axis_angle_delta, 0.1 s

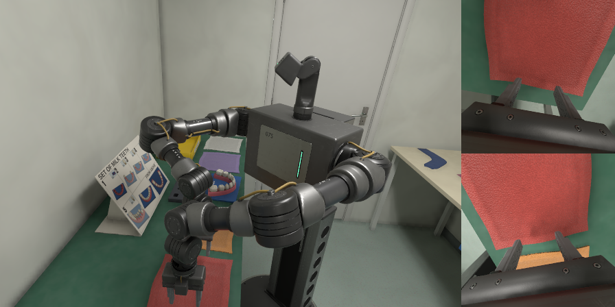R 420 -87 863, 0 -1 -100, 71 -70 0, 67. L 553 47 863, 0 0 -100, -71 71 0, 66. Base. Camera 831 509 1588, -61 -67 -43, -76 65 6

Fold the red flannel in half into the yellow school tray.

right position: -0.1 0.0 -2.6; rotation: 0.69 -0.71 0.17 0.1
left position: -0.1 -0.1 -2.6; rotation: -0.49 -0.86 -0.14 0.1
base: 0.0 0.0 0.0
